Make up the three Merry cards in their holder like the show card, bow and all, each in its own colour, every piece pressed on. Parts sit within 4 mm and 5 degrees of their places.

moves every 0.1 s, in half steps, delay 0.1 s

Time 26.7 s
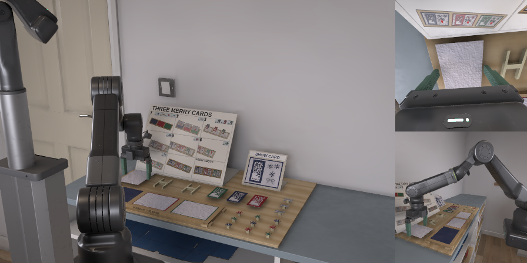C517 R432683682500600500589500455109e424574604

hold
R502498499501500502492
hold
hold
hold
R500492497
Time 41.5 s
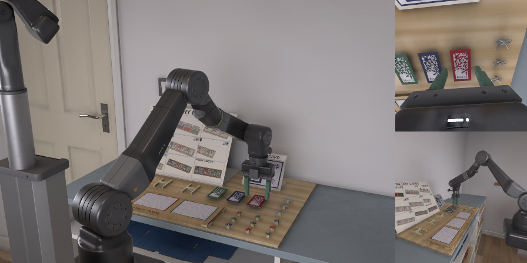C517 R550678622500600500589500455066e489565577

hold
hold
R497498500
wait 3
R500508500
R501520502
R501522502
R500514500
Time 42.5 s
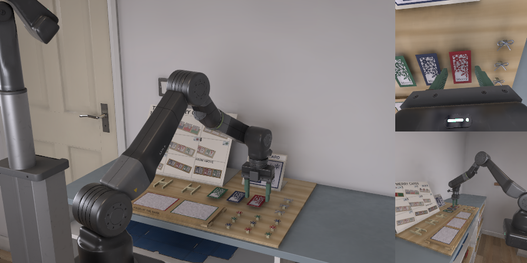C517 R550682622500600500589500455066e490567578

R499506498
hold
hold
R497498500500500500483
hold
hold
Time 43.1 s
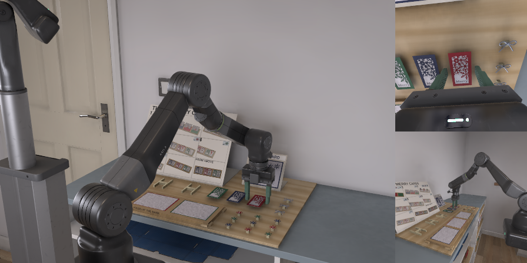C517 R550683622500600500589500455066e491568579

R499498498
R499496498
R499488498
R494478500
R476474500
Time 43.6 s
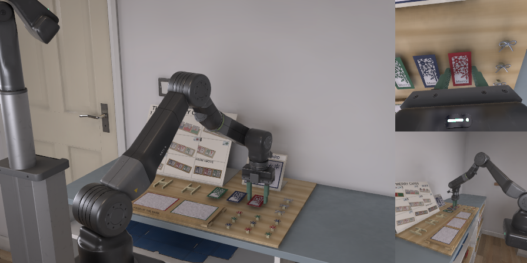C517 R551682622500600500589500455050e490568579

R450474501
R423476503
R400478505
R390480505
R389484504
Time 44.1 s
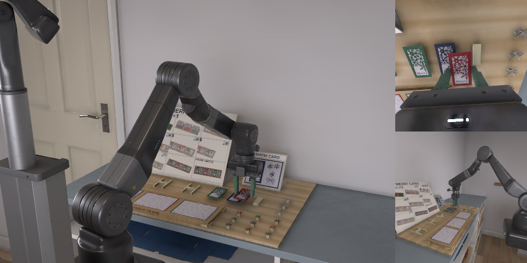C517 R535676623500600500589500455050e480558577

R389488504
R389490504
R390492505
R390496505
R392500504
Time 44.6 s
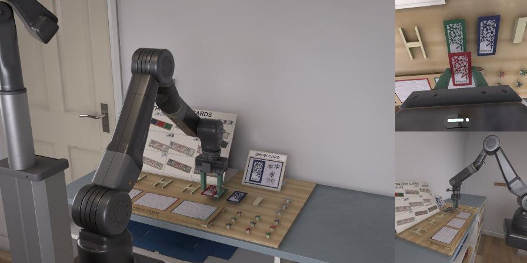C517 R506673625500600500589500455050e463549575

R392502504
R389506504
R389510504
R392512504
R395514504
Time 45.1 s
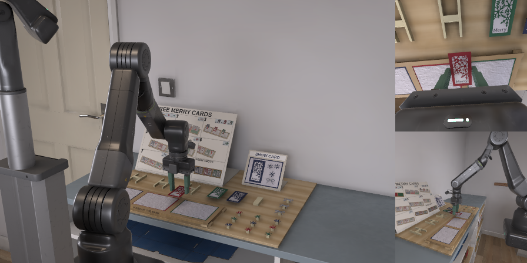C517 R473675626500600500589500455050e445544574

R405514503
R421514500
R445512501
R466508501
R484504500
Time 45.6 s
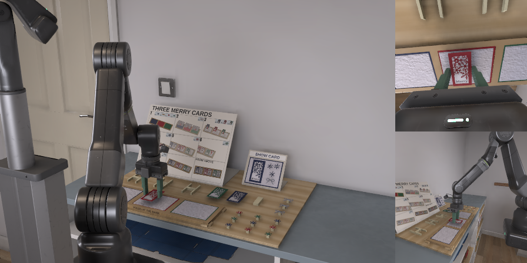C517 R452679627500600500589500455050e435545576

R496500498
hold
hold
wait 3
R503500497
hold
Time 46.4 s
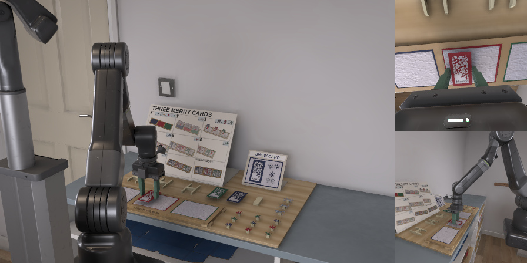C517 R451679627500600500589500455050e435545576

hold
hold
R499506498
R502512499
R502512499
R500508497500500500504
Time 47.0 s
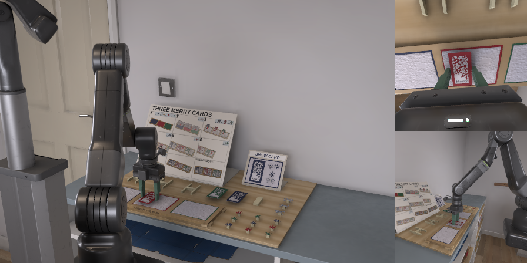C517 R452681628500600500589500455050e435546577

hold
hold
hold
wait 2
R502492499
R502486499500500500464
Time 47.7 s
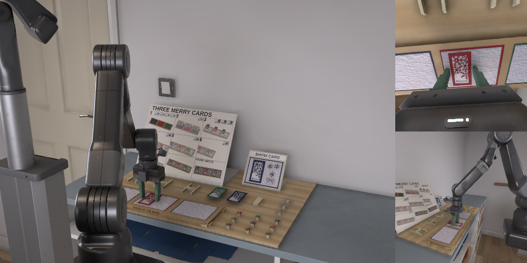C517 R452682627500600500589500455054e435546578

hold
hold
hold
hold
hold
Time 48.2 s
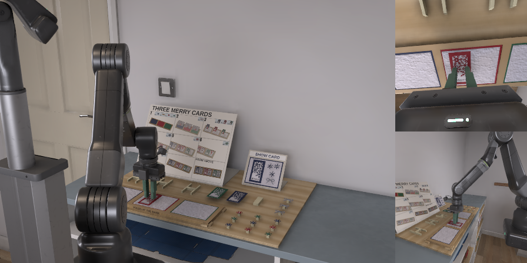C517 R452680628500600500589500455018e435546577

hold
R499502498
R497506497
R499508496
R500506497
hold
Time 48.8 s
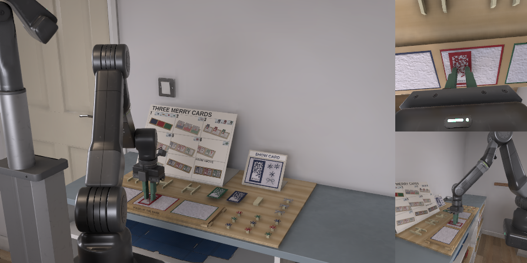C517 R451682627500600500589500455018e435546578

hold
R502492499
R504482499500500500540
R521474503500500500540
R546472507500500500540
R574476512500500500540
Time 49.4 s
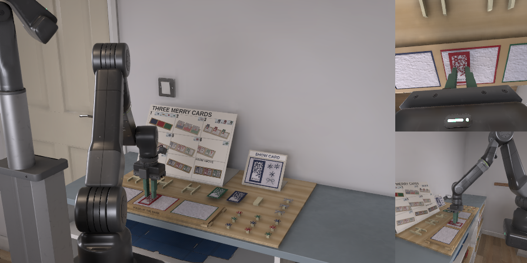C517 R453679628500600500589500455018e436545576

R595480518500500500540
R606484519500500500528
R609490519
R608496520
R608500520
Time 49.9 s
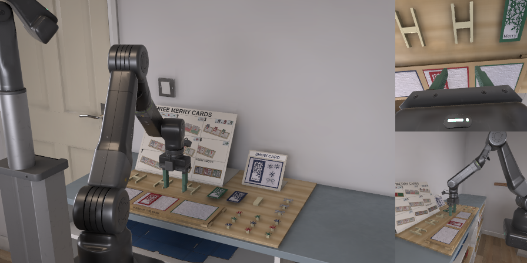C517 R481674633499600500590501455066e452549579

R606506519
R604510518
R592512518
R578514514
R553512509
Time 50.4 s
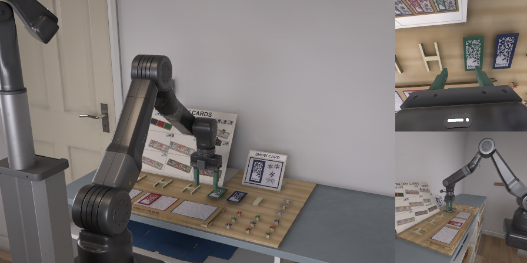C517 R506676639499600499590500455066e464556583

R532508504
R514502501
hold
hold
hold
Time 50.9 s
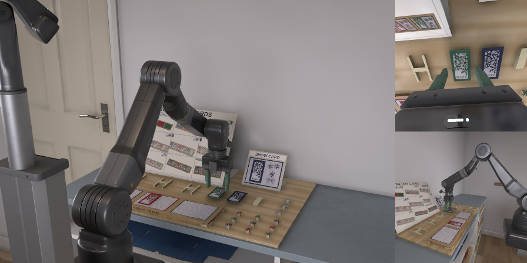C517 R515678640500600500590500455066e469560585

hold
hold
R497500500
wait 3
R499510498
R500520500
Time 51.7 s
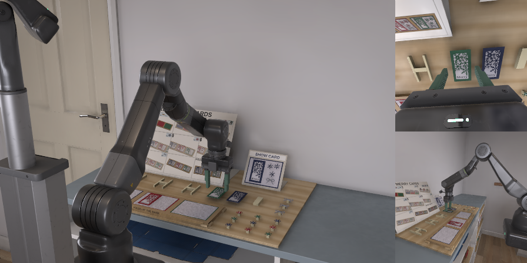C517 R514678640500600500589500455066e469561586

R500522500500502500500
R500514500
R500506497
hold
hold
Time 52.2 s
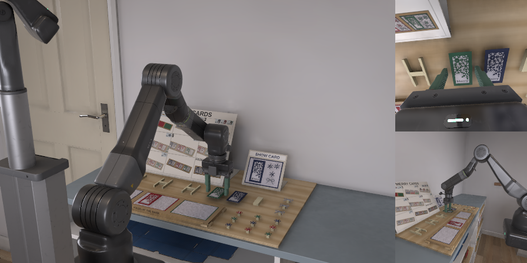C517 R515683641500600500589500455066e470563587

R499498498502500499483
hold
R499498498500500500500
hold
hold
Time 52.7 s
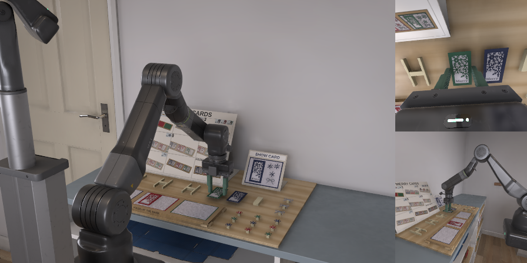C517 R515683640500600500589500455050e470562587

R499490498
R496480495
R484474482
R468476464
R449478441
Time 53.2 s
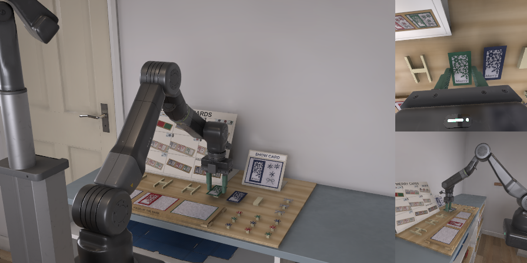C517 R512679638500600500589500455050e467557583

R433484423
R425492414
R426500416
R434508425
R446510438
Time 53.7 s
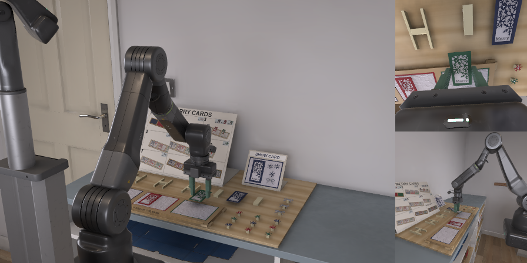C517 R495677618500600500589500455050e457545572

R462510456
R475508471
R487504485
hold
hold
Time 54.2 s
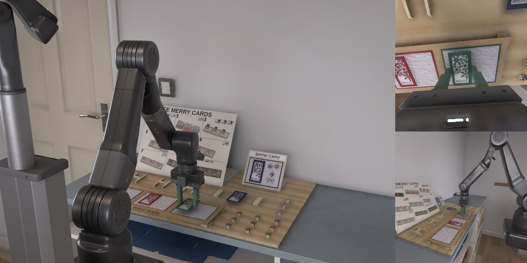C517 R487679609500600500589500455050e455543570

hold
hold
R500506497
R500514497
R500514497
R499508498500500500504
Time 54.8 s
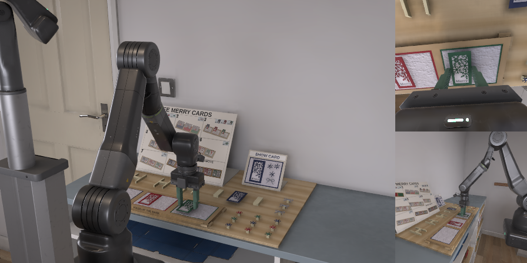C517 R487681609500600500589500455050e455544571

R499502498
hold
hold
hold
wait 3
R499492498
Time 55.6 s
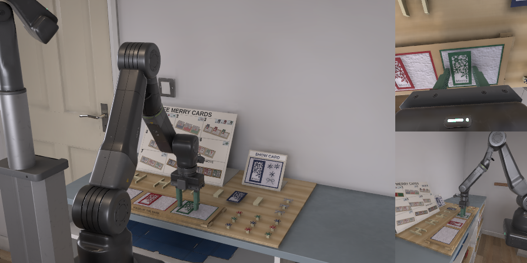C517 R487682609500600500589500455054e456545572

R499486498500500500464
hold
hold
hold
hold
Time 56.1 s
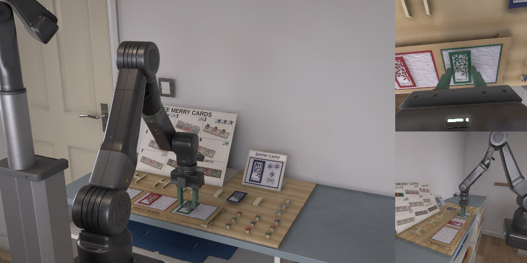C517 R487680609500600500589500455024e455544571

hold
hold
R499502498
R499506498
R499508498
R499506498
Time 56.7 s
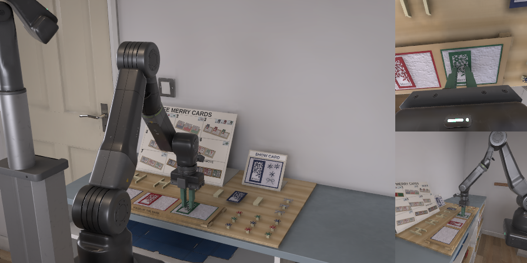C517 R487681609500600500589500455018e455544572

hold
hold
R499492498
R503482500500500500540
R518474508500500500540
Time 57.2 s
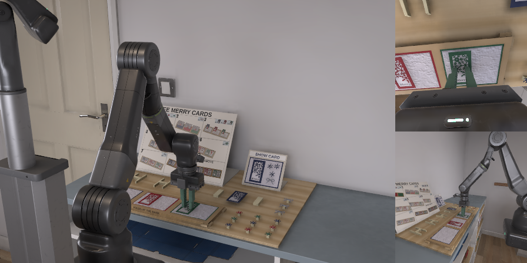C517 R487680609500600500589500455018e455544571

R540474518500500500540
R565478528500500500540
R584484538500500500520
R593490543
R593494543
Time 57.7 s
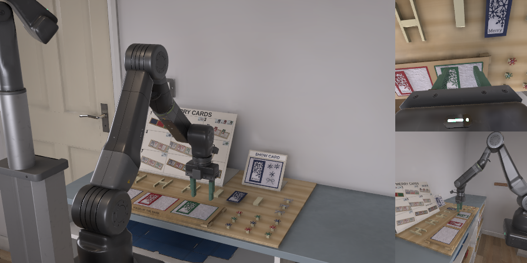C517 R503675617500600500589500455064e461546571

R593500543
R591506543
R581510538
R567512531
R547510520
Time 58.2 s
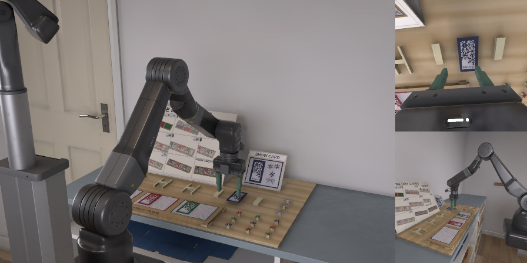C517 R528677629499600499589500455066e477559580

R527508513
R512502505
hold
hold
hold
R498510501
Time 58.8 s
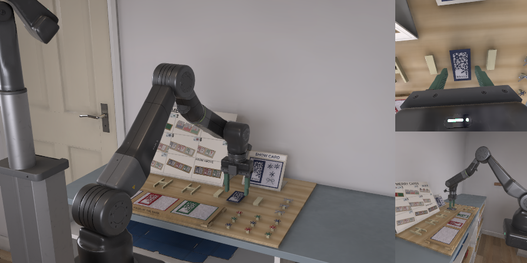C517 R532678631500600500589500455066e479562581

R501520502
R501522502
R500514500
R499506498
hold
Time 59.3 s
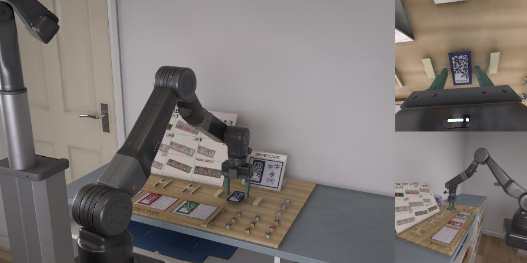C517 R532683631500600500589500455066e480564583

R499500498500500500483
hold
hold
hold
hold
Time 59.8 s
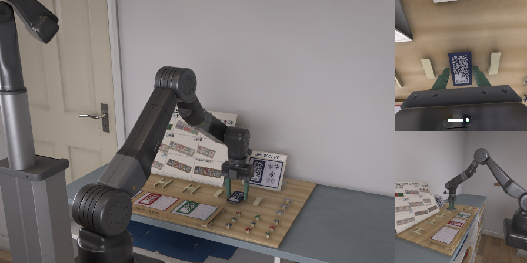C517 R533683631500600499589500455050e480565583

hold
R499496498
R499488498
R494480500
R477476501
R454476505
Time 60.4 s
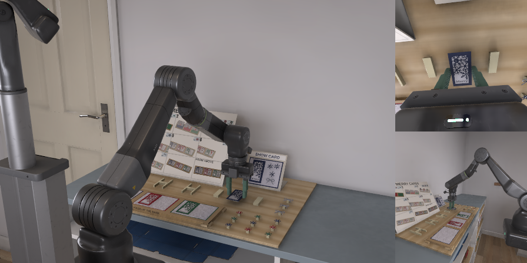C517 R532680631500600500589500455050e479562582

R427476508
R406480511
R396482511
R396486511
R396488511
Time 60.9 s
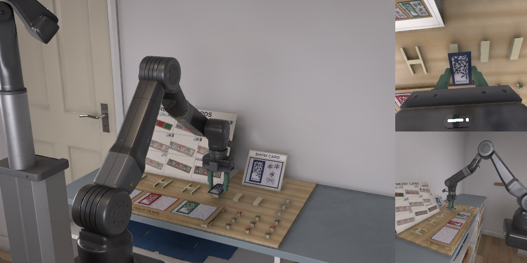C517 R512675634500600500589500455050e467555581

R396490511
R396490511
R397492510
R396494511
R396498511
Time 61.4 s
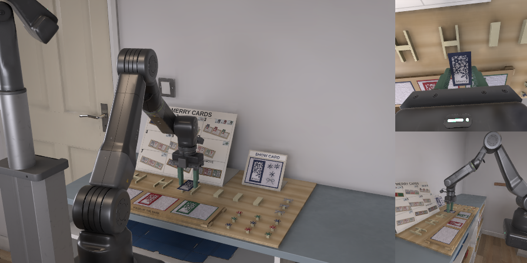C517 R482673637500600500589499455050e449549580

R397500510
R397502510
R397504510
R396506511
R396506511
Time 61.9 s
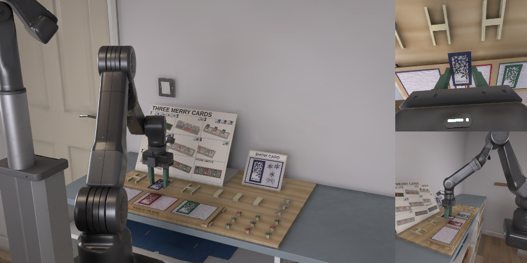C517 R456674641500600500589499455050e437548580

R397508510
R397512510501498502500
R400514510
R412512508
R426510506
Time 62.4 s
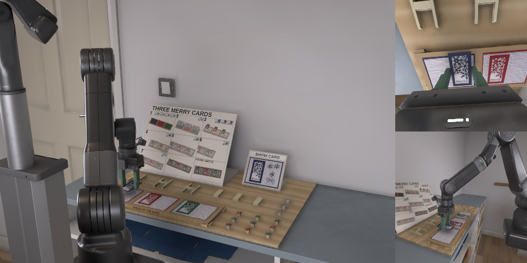C517 R428677644500600500589500455050e422550582

R447508504
R467506502
R486504499
hold
hold
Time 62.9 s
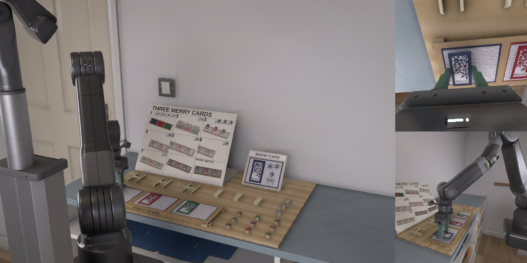C517 R416679645500600500589500455050e415552583

hold
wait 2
R503498497
hold
R503498497
hold
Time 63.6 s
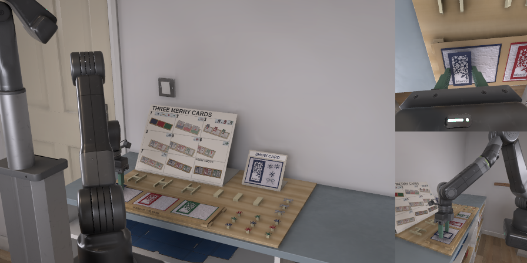C517 R416679645500600500589500455050e416552583

hold
R502504499
R502512499
R502512499
R500508497500500500504
hold
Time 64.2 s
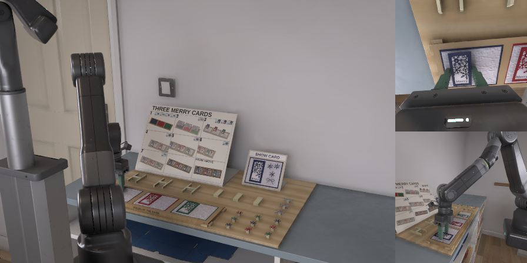C517 R416682646500600500589500455050e415553584

hold
hold
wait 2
R500492497
R500486497500500500464
hold
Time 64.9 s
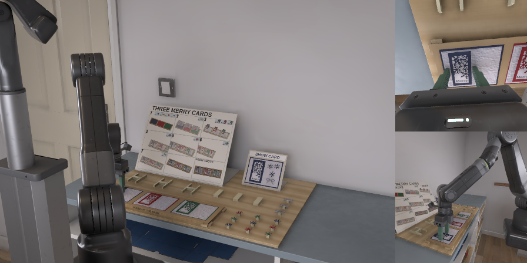C517 R416681645500600500589500455054e415553584

R502494499
R502498499
hold
hold
hold
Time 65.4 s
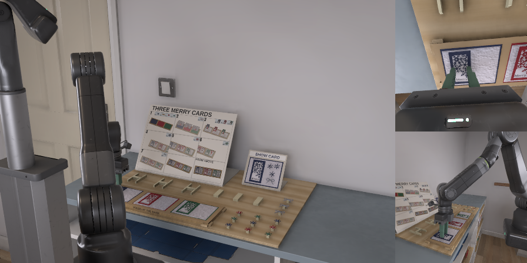C517 R416680645500600500589500455018e416553584

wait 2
R500502497
R500506497
R502508499
R502506499
hold
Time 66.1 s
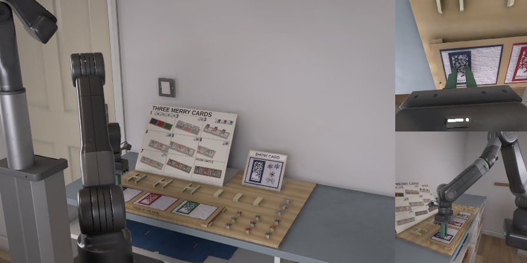C517 R416682645500600500589500455018e415553584

hold
R500492497
R505484496500502500516
R521478487502506499500
R541478477502510499500
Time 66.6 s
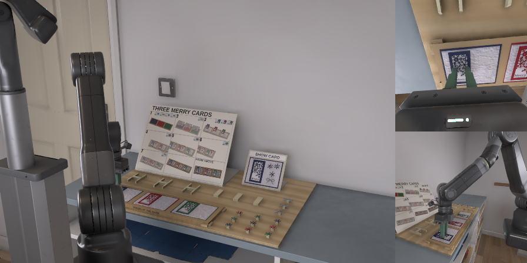C517 R417680645500600500589500454018e416553584

R565480465500514500500
R584482456500514500500
R593484451500514500500
R594486450500514500500
R594488450500514500500
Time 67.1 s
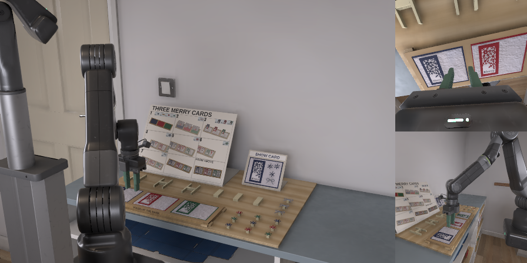C517 R437675635500600500583500444034e426546577

R594488450500514500500
R595490451500514500500
R595492451499512498500
R594494450499512498500
R593494451499514498500
